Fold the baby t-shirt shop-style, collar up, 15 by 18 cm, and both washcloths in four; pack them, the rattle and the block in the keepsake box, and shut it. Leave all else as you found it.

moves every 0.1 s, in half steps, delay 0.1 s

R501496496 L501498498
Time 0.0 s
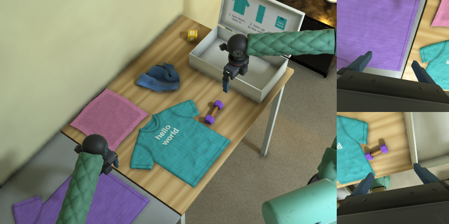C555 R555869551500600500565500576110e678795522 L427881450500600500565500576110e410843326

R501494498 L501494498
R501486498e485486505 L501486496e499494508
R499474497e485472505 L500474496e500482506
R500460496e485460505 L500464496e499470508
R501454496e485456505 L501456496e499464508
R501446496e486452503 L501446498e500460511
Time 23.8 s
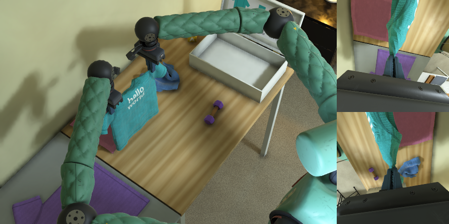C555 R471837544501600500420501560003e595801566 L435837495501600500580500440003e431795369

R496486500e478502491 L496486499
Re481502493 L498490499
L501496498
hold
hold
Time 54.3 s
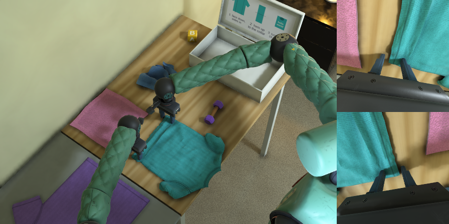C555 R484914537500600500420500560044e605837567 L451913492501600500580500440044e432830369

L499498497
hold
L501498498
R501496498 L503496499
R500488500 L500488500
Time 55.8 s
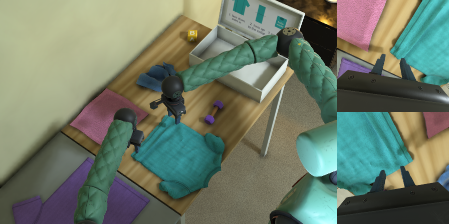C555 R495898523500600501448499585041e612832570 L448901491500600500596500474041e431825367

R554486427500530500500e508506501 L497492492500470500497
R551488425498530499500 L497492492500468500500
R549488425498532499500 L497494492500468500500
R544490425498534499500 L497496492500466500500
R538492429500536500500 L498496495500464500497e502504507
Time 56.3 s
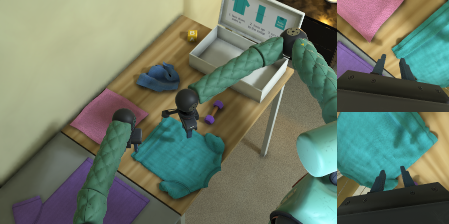C555 R508895504500600500474500597041e615833570 L447899490500600500600500502038e431826365

R527496436501536498500 L501496496500464500500
R518498438501536498500 L503496499500466500500
R508500436498534499500 L503498497500466500500
R499498435498534499500e456516485 L503496499500464500500
R491496430500536500500 L505496498500464500500
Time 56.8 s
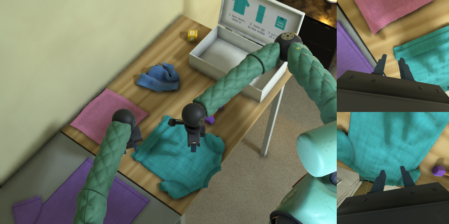C555 R511895487500600500506500600041e608837568 L447899489500600500594500535035e431827365

R486496426500536500500 L507496498500466500497
R481498422500536500500 L507498498500466500500
R476498420500536500500 L506496500500464500496e502504511
R469498419499534502500 L509498499500464500500
R467498420499534502500 L511496500500466500500
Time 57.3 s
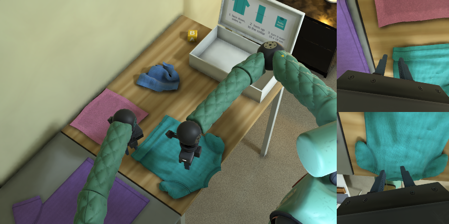C555 R505895467500600500538500592041e590843560 L449899489500600500578500563031e431827365

R462498421500534500500e421522454 L513496501500468500500
R460498426500530500500e424516453 L510496502500470500500
R468498445500524500500 L508498501499476502500
R481498467499516502500 L506498500499484502500
R491496484499508502500
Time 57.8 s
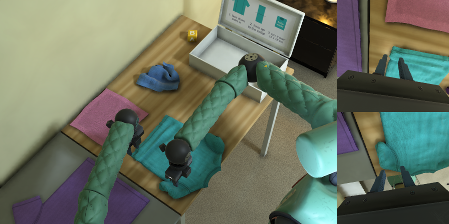C555 R496895451501600500559499580041e573847550 L450899489500600500561500579031e431828366

hold
hold
hold
R497508492500502500497 L503508503
R491522486500502500495 L506518507500502500497
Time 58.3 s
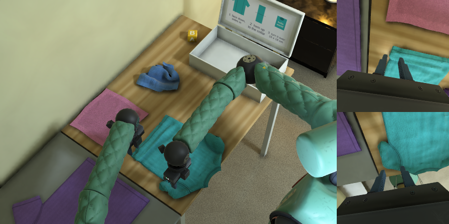C555 R495895450500600500560500580041e572847549 L450900490500600500560500580031e431828366

R488538482500504500500 L508532507500504500500
R487546484 L507538509500504500500
R492548486500504500500 L508536507
R498540493 L505528504502502501500
R501530498 L502520501
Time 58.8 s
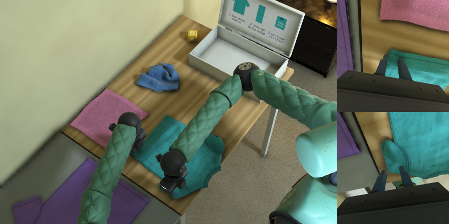C555 R492907446501600500563499578036e570854545 L452909491500600500562500578028e432833368

R502524501 L502516501e504510512
R504522501 L502512501
R504524501 L502512501
R502518501 L503510499
R500512500499500502497 L503508499
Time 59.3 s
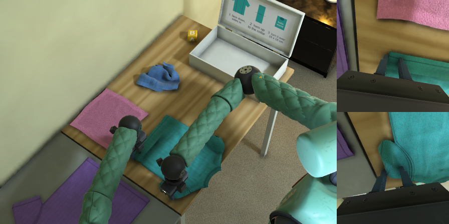C555 R492914447501600500563499578036e571858544 L451914491500600501563499578028e432835368

hold
R504504500500500500492 L503500499500500500495
R504504501 L504502501
R505504504500500500493e504496506 L506500502498500499494
R509504505e508498507 L506500502
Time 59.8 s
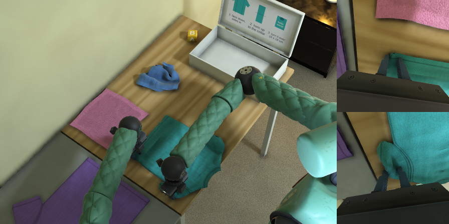C555 R493914447500600501563499578021e571857544 L452914492501600501563499578019e433835369

R509504505498500499493 L505500504499500502496
R508502507 L507500505
R508504507500500500493 L507500505500500500493
R510504508499500502493 L509500505498500499493
R512504509 L508500507498500499495
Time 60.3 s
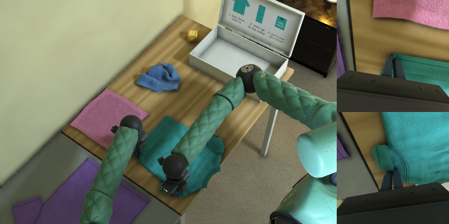C555 R494914449500600501562500578005e573857546 L453914493500600501563499578006e433835370

L509500505
hold
hold
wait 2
R506498502 L504498501499500502500
R507490505498502499500 L506494502
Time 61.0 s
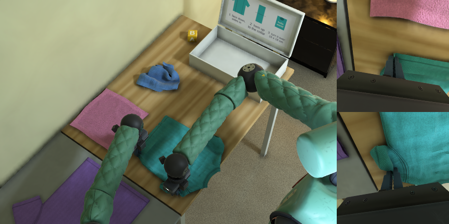C555 R495914449499600500562500578005e574857547 L453914494500600500563500578003e433836371

R508478507497502501500 L507488505497500503500
R511464511494500504500 L506480507494500504500
R515458512493498506500 L510476508493500506500
R518462515493500506500 L510476508493500506500
R518464520491500507500 L511478511490500509500
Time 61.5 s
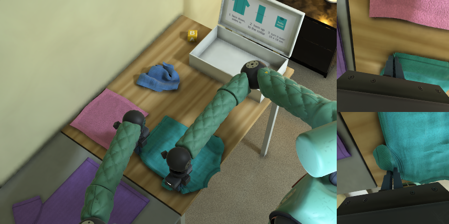C555 R497907452497600496563505578005e580855551 L455911495497600496563505578003e433833375

R523468524488500508500 L512478513487500510500
R525474529487500510500 L516480515487500510500e511486554
R525478529487500510500 L516482515487500510500e512484552
R527480530487500510500 L516488515487500510500e514490553
R527486530487500510500 L514490514487500510500e516494553
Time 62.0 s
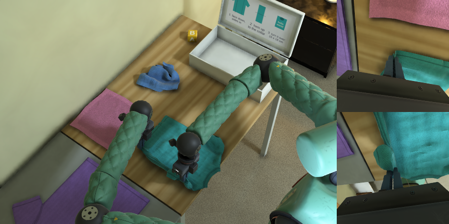C555 R502900459489598486562518577005e596854559 L457906499489598486562518577003e435828387

R529498531487500510500 L512494513487500510500
R527504530487500512500 L512498513487500510500
R527512530485500511500e584512520 L512506509487500510500
R525518529485500511500 L510506508489500511500
R522522526485500511500 L508508507489500511500
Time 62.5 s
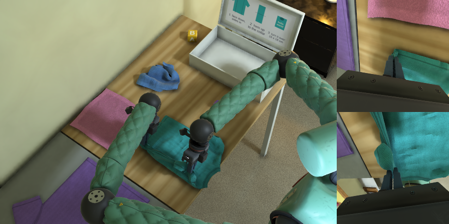C555 R509901467479594474559534573005e617857564 L460907502480595475559532574003e439826397

R521526523484500513500 L506510507488500508500
R517526517487500512500 L505510504491500507500
R513524511489500511500 L504510501493500508500
R507518505493500508500 L501508498493500506500
R503510503 L501504498
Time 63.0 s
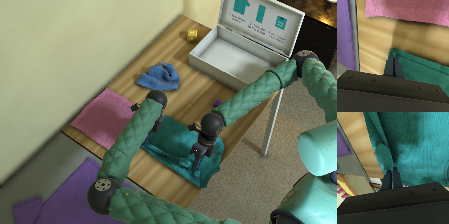C555 R514909473469587462555549568005e634862565 L462910504473590466556543570003e442827405

R502504501497500501500
hold
hold
hold
hold
hold
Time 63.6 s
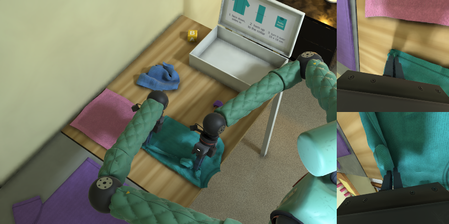C555 R514909473469587461554550567005e635862565 L462910504473590466556544570003e442827405

R498498495
hold
hold
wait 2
R503498499506500496511 L503498499506500496513
R502498501512500492500 L504498501510500491500
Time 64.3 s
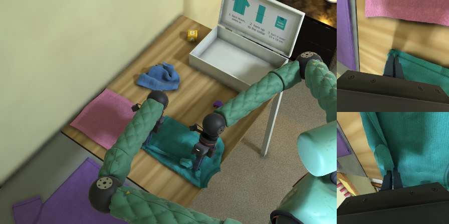C555 R514910473469587461555550568005e634862565 L462910504473590466556543570003e442828404

R502498501515500489500 L502500501513500488500
R506500502516500487509 L504502501515500489511e494512483
R507500505516500487500 L505500504518500488500
R507500505516500487505 L507498505518500488503
R508500507517500485500 L507500505516500487500
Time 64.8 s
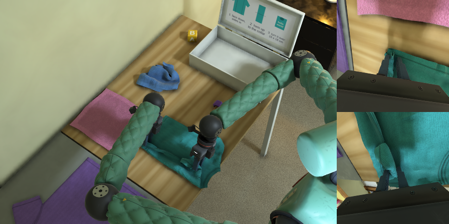C555 R515910474478594473559534573027e626859565 L463911506483596479560527575023e439830397

R508500507518500486503 L505500504516500487503
R509500505515500489500 L507498505516500487500
R507500505513500490500 L506500502514500491500
R506500502 L504498501508500495500
R503498499503500497500e489492500
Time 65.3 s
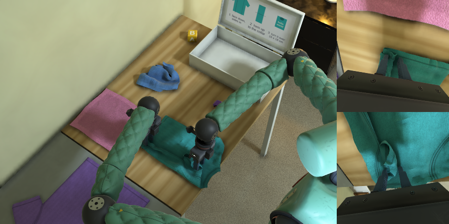C555 R517911477489598486562518577030e619856565 L464911507493599492562511578026e438834391

hold
hold
hold
L501496498
R502498501503500499500 L503496499503500499500
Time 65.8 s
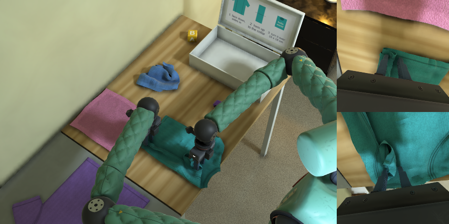C555 R517911477489599487562517577030e618855565 L464911507493599492562511578026e438834391

R504500506506500496500 L504498501503500497500
R508500512510500491500 L505500504507500494500
R512500518515500489500 L506500507509500493500
R517500524516500487500 L508500507509500493503
R516500525513500490500 L512498509508500495500
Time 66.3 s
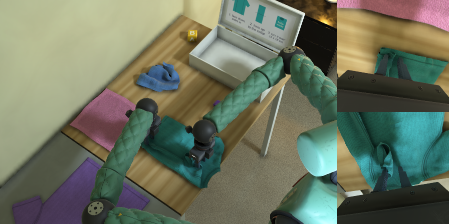C555 R519911481497600496563505578030e615853565 L466912509498600498563503578027e437836389

R516498525509500493500 L513498511506500496500
R518498526 L514498514503500497497
R518498526 L514498514
R516498525 L514496514
R517494524 L514494514
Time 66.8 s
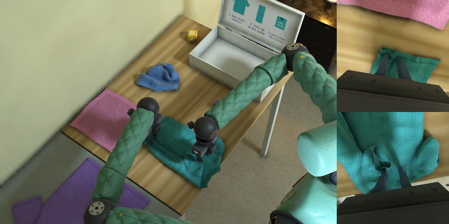C555 R523911488500600500563500578030e620850567 L469912513500600500563500578026e438837391

R520486525 L512490513e509498527
R519474522 L511482511
R515458517e517472511 L508470507
R510450508 L506464502500500500503
R505450504 L503466499
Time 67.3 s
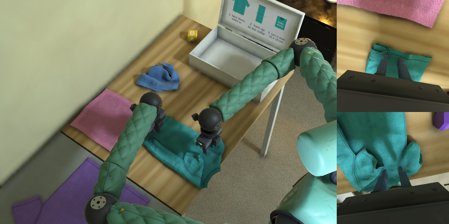C555 R527904494500600500563500578030e627845570 L471907516500600500563500578026e439834394

R502466501 L501476498
R501482498
hold
hold
R499498497 L501496496
hold
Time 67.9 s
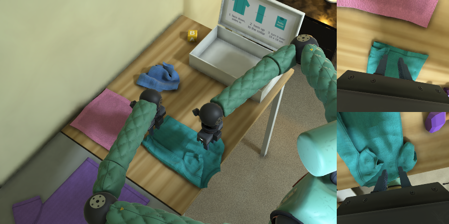C555 R528900494500600500563500578030e627843570 L471904516500600500563500578029e439833394

hold
hold
R507494509 L495492492
R516488525 L489486483
R526480549 L479478470
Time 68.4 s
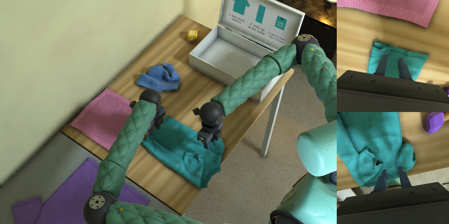C555 R529899497500600500563500578030e630842571 L470903514500600500563500578029e438833392

R533474571 L475470458
R531472585 L476464452
R524474593e568468507 L480464447500500500503e486482458
R497478591 L494468448
R468482586 L513474449500500500504
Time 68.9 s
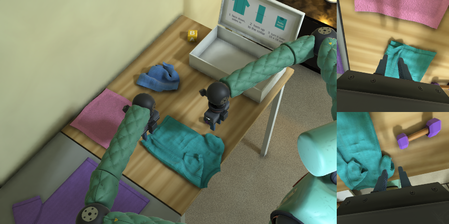C555 R534893519500600500563500578030e648834573 L465895503500600500563500578032e434828380

R444490577 L538482446
R428496569 L559486443
R421498566e436500499 L575490439e495500481
R421496564e436500499 L583492436
R426494563e437502497 L584492434
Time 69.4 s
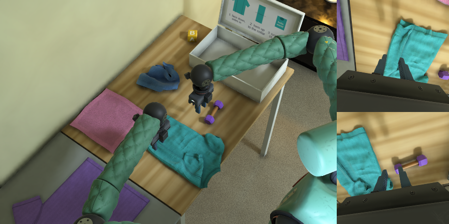C555 R517892538500600499563500578030e638833573 L480893488500600501563500578033e432827372

R431498557e438504495 L586492435500500500503
R437498546 L588496446
R446500533 L590498462
R453506510 L595500492
R459512488 L594502524
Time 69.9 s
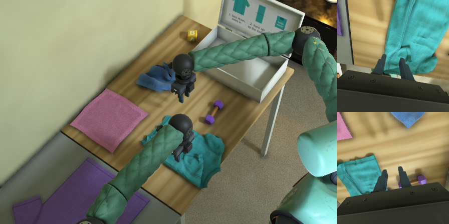C555 R501893549500600500563500578030e625834572 L504892477499600501562500578036e432830374

R460514476 L593504547e526518598
R462516470 L589506558e532514605
R464516465 L583504562
R467516464 L578504565
R467516464e454514486 L573504565501500498500
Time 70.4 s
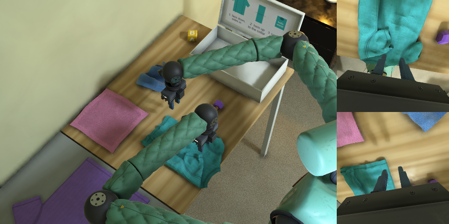C555 R491898542500600500563500578030e614837569 L526894493499600500562500578036e441833401

R470514467 L566504562
R478508474 L550504547
R486504480 L531502529
R494500489 L513500511
hold
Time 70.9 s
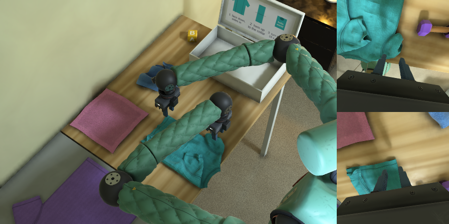C555 R486901537500600500563500578030e608839567 L537895504500600500562500578036e449836415

L501496498
hold
hold
hold
hold
R501496498
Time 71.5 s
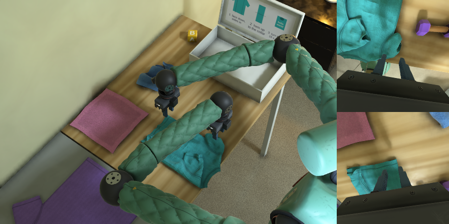C555 R486901537500600500563500578030e608839568 L537895504500600500563500578036e449836415

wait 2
R501510496 L505510498
R501524496 L509524499
R501536496 L511540500e509524505
R501538498 L509546499e509522505
R501532498 L505540498e506524500
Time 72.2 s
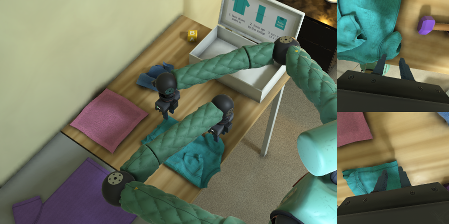C555 R486909537500600500563500578030e608842567 L539904504500600500563500578036e450839416

R501522498 L501530496
R499512497 L499524497
R501512496 L501524498
R501510496 L501522498
R501510498 L501522498
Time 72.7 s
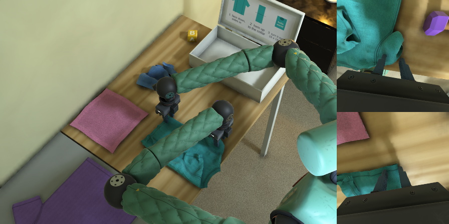C555 R486913537500600500563500578030e608844566 L540911504500600500563500578036e451844416

R499508497 L501518498
R499504497500500500497 L501512498
R501502498500500500496
R501502496502500501504 L499500497500500500492
R500502496503500499506 L498500495
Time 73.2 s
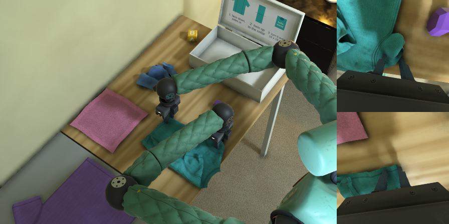C555 R486914537499600500563500578024e608845566 L540914504500600500563500578036e452846415

R498502495501500498505 L495498492500500500490
R498502493 L495500492500500500493
R498502493500500500496 L495500492500500500490
R497502492 L495498492
R497502492500500500493 L495500490500500500492
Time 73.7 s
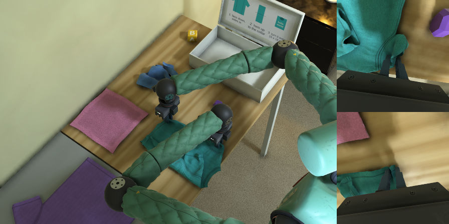C555 R485914536500600500563500578015e607845566 L538914503500600500563500578016e451846414

R495502490500500500493 L494500489500500500492
R494502487501500498495 L494498489502500501495
L495498492
hold
hold
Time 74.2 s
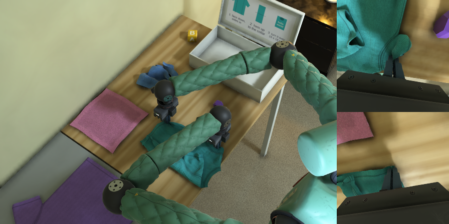C555 R484914534500600500563500578003e606845565 L537914501500600501563500578004e450846412

L501500496
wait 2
R501498496 L500492496501500498500
R500494496503500499500e486496497 L498486495
R498488495505500498500 L497474492503500497500
R495478492506500496500 L494462489506500496500e485486479
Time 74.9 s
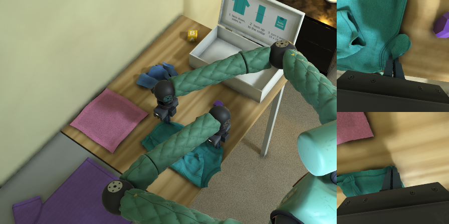C555 R484913534502600502563497578003e605844565 L536911501501600502563497578004e449845410

R494474489507500494500 L489456483507500494500e479482470
R492474486509500493500 L486458480509500493500
R492478486512500492500 L483462476512500492500
R491480486513500490500 L481466471513500490500
R489482485513500488500 L478472468513500488500
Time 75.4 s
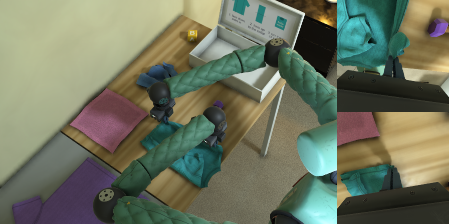C555 R482908532508599510563487577002e598840564 L533902496508599510562487577004e442841399

R489484483513500488500 L474478466513500488500
R491490484515500489500 L473486466515500489500
R491494486515500489500 L473494464515500489500
R491500486515500489500 L475502465516500487500
R491504484513500488500 L474512466517500485500
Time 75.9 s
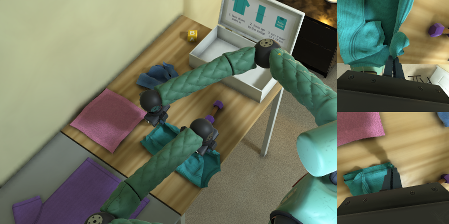C555 R479906528518596522560471574002e587837560 L526899487518596523560470574004e436845377

R492508486513500488500 L476520467517500485500e491528406
R493508491513500490500 L477524470516500487500
R496510494511500494500 L483526476514500491500
R500510496506500496500 L489526483512500492500
R501506498 L495518492507500494500
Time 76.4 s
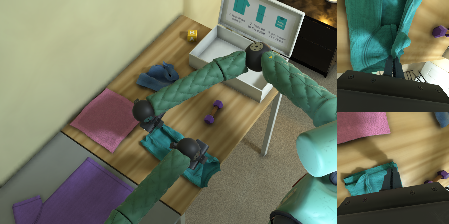C555 R477909525525592531558460571002e579837556 L520906480528589535556455569004e435852357

R503504499 L500510496503500497500
R502500501502500501500 L503504499
hold
hold
R503498499
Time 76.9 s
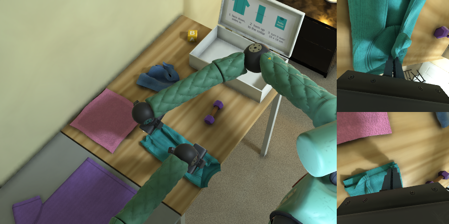C555 R477910525525591532558459571002e578837555 L519908480530588537556453569004e436853354

hold
hold
hold
R504498501 L504498501
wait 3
R501498496494500504513e500502500 L503498499494500504512
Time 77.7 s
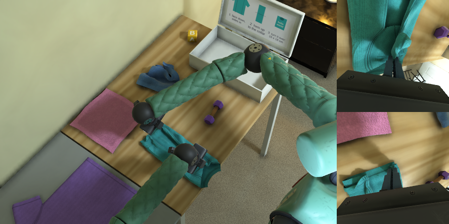C555 R477910526525591532558459571002e579838555 L520908480530588537556453569004e436853354

R500498496488500508514 L500498496490500509515
R499498497485500511500 L500498496486500514500
R498500495483500515514 L497500492483500515505
R498502493483500515500 L497502492482500514500
R497502490484500513504 L495502490482500514504e500476545
